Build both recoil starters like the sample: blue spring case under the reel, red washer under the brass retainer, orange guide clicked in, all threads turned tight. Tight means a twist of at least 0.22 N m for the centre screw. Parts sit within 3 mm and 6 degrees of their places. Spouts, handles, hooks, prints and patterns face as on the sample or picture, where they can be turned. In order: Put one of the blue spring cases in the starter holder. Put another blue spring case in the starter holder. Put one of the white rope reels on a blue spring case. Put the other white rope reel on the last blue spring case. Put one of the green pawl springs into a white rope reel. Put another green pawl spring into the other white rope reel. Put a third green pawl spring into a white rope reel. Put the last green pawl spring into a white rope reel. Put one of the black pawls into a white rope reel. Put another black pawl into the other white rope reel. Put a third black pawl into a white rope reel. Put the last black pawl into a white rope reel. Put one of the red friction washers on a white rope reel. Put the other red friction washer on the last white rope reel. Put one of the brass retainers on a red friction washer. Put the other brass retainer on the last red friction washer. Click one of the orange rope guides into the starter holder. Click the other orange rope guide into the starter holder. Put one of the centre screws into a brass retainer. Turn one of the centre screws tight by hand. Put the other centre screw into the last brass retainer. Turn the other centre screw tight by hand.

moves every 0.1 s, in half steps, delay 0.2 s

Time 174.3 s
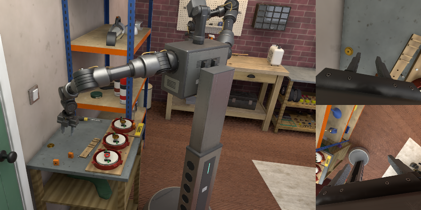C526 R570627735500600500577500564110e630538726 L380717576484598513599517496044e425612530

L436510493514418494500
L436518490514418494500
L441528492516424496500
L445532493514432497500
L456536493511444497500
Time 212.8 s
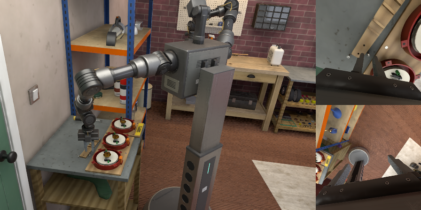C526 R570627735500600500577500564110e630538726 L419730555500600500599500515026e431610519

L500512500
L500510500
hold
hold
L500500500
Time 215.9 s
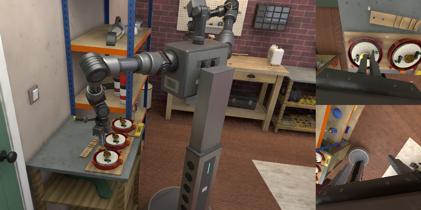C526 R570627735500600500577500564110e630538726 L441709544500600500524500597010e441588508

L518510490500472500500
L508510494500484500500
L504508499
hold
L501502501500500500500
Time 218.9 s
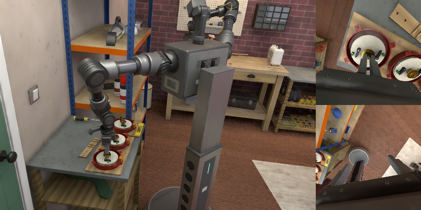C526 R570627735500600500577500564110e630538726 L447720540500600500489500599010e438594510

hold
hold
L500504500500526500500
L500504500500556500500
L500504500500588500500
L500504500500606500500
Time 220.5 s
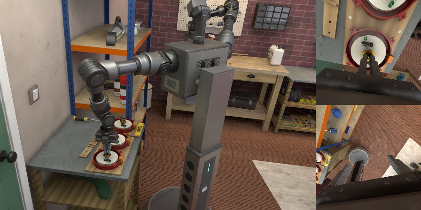C526 R570627735500600500577500564110e630538726 L447720540500600500598500481010e438595510

L499504499500622500500
L499504499500622500500
L499504499500624500500
L499504499500624500500
L499504499500622500500
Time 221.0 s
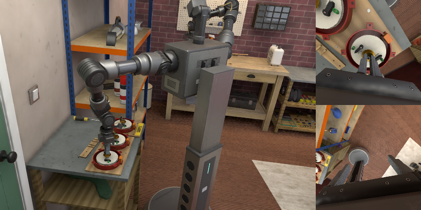C526 R570627735500600500577500564110e630538726 L447720540500600500539500408010e438595511

L499504499500620500500
L499504499500622500500
L499504499500622500500
L500504500500620500500
L500504500500620500500
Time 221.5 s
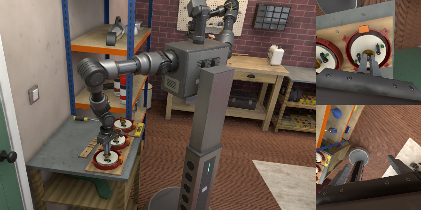C526 R570627735500600500577500564110e630538726 L447720540500600500443500418010e437595511

L500504500500622500500
L500504500500624500500
L500504500500622500500e504506493
L500504500500620500500
L500504500500604500500
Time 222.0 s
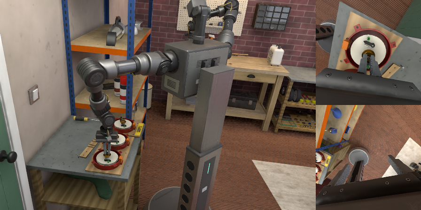C526 R570627735500600500577500564110e630538726 L447720540500600500400500501010e437595511

L500504500500582500500
L500504500500550500500
L500504500500522500500
L500504500500506500500
hold
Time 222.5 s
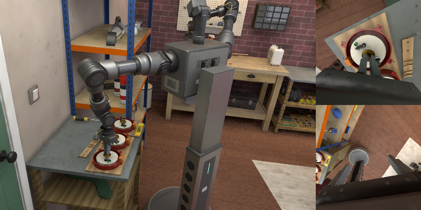C526 R570627735500600500577500564110e630538726 L447720540500600500428500570010e438595511

hold
L500504500500500500507
hold
hold
L500502500
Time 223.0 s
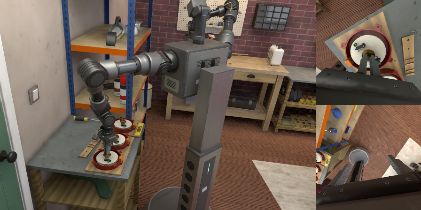C526 R570627735500600500577500564110e630538726 L447720540500600500430500572011e438595511

L500498500500486500500
L500498500500462500500
L501498501500432500500
L501500499500406500500
L500500500500390500500
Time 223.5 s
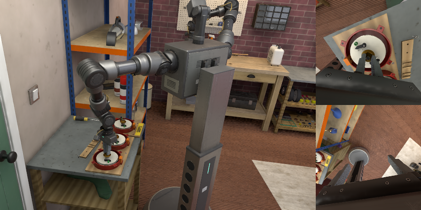C526 R570627735500600500577500564110e630538726 L447721540500600500420500560017e437595511

L500500500500382500500
L500500500500382500500
L501500499500382500500
L500500500501382501500
L500500500501382501500
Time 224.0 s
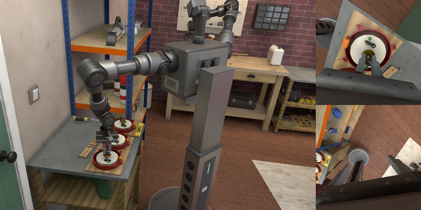C526 R570627735500600500577500564110e630538726 L447721540500600500404500473017e437595511

L500500500500382500500
L500500500500382500500
L499500501500382500500
L500500500500382500500
L500498500500382500500
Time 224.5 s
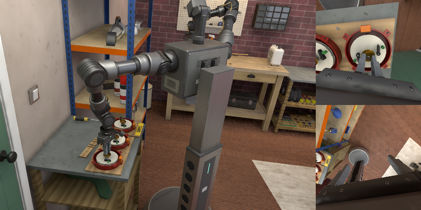C526 R570627735500600500577500564110e630538726 L447721540500600500468500405017e437595511

L501498499500380500500
L500498500500380500500
L501500501500382500500
L500500500500382500500
L500500500500382500500e506504492
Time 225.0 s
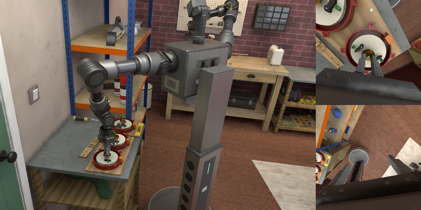C526 R570627735500600500577500564110e630538726 L447720540500600500561500421017e437595511

L500500500500382500500
L500500503500382500500
L501500499500382500500
L500500500500380500500
L500500500500382500500
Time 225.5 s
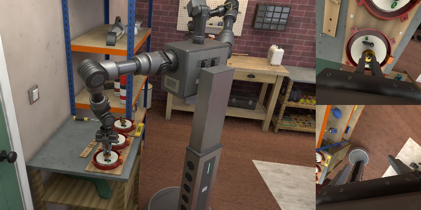C526 R570627735500600500577500564110e629538726 L447721540500600500600500505017e438595510

L500500500500382500500
L500498500500382500500
L500498500500382500500
L501500499500390500500
L501500499500406500500
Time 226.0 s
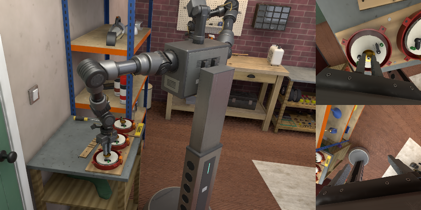C526 R570627735500600500577500564110e630538726 L447720540500600500552500586017e438595510

L500500500501434501500
hold
L500500500500490500500
hold
L501500501500500500491
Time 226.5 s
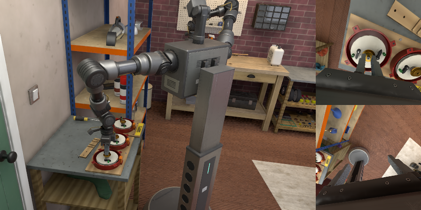C526 R570627735500600500577500564110e630538726 L447720540499600500497500600017e438595510

hold
hold
hold
L501500499500514500500
L501500499500540500497
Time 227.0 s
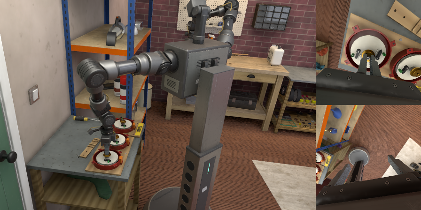C526 R570627735500600500577500564110e630538726 L447720540499600500497500600010e438595510

L501500499500570500500
L501500499499596499500
L501500499499612499500
L501500499500618500500
L501500499500618500500
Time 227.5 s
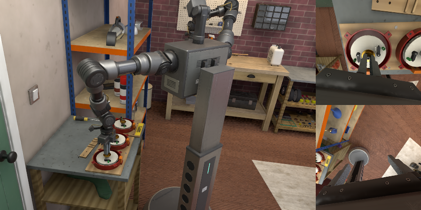C526 R570627735500600500577500564110e630538726 L447720540500600500544500590010e438595510

L501500499500618500500
L500500497499618499500
L500500497500618500500
L500500497499618501500e504502493
L500500497499620501500
